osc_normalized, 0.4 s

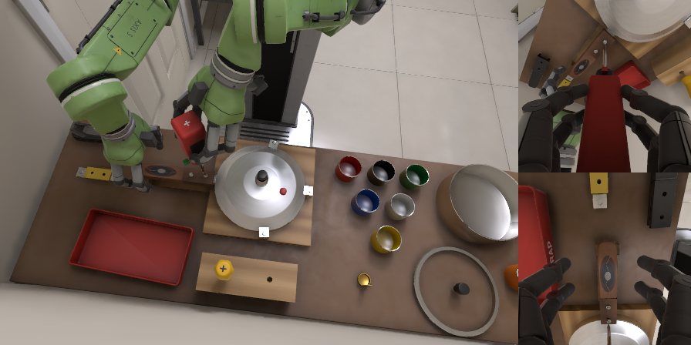R 482 -242 94, 0 0 -100, -100 0 0, 80, tips 18 -48 147, 18 48 147, -18 47 147, -18 -48 147. L 477 -116 214, 31 -37 -87, 77 64 0, 35, tips 18 25 146, 18 -26 146, -18 -26 146, -18 25 146. Base. Camera 716 1 695, -38 0 -93, -12 99 4

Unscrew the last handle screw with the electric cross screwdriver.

[-0.003, 0.001, 0.002, 0.000, 0.000, 0.000, -0.27, 0.000, 0.000, 0.000, 0.000, 0.000, 0.000, 0.000, 0.000, 0.000, 0.000, 0.000, 0.000, -0.005, -0.189, 0.008, 0.000, 0.000, 0.000, 0.67, 0.000, 0.000, 0.000, 0.000, 0.000, 0.000, 0.000, 0.000, 0.000, 0.000, 0.000, 0.000, 0.000, 0.000, 0.000]
